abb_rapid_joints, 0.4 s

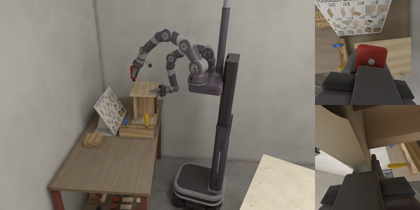R joints -3 81 30 82 -47 -99 80, 471 -6 1047, 65 76 0, 0 0 -100, 22. L joints -18 35 25 70 -15 28 28, 605 41 1212, 40 0 -92, -3 -100 -1, 46. Torso joints 961. Base. Camera -223 1785 1908, 30 -84 -45, -94 -34 0
T_ROB_R: MoveAbsJ [-3.1,81.0,29.9,82.5,-47.0,-99.2,80.2], vmax, fine, tool0;
T_ROB_R: g_MoveTo 22.3;
T_ROB_L: MoveAbsJ [-17.9,35.1,24.7,69.9,-14.8,28.2,28.1], vmax, fine, tool0;
T_ROB_L: g_MoveTo 45.8;
Set_torso [960.8];
Set_base [0.0,0.0,0.0];

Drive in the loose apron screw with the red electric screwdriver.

T_ROB_R: MoveAbsJ [-3.0,80.4,29.9,83.0,-47.1,-98.8,79.5], vmax, fine, tool0;
T_ROB_R: g_MoveTo 0.2;
T_ROB_L: MoveAbsJ [-17.8,35.6,25.0,69.9,-14.8,27.3,27.0], vmax, fine, tool0;
T_ROB_L: g_MoveTo 35.8;
Set_base [0.0,0.2,0.0];
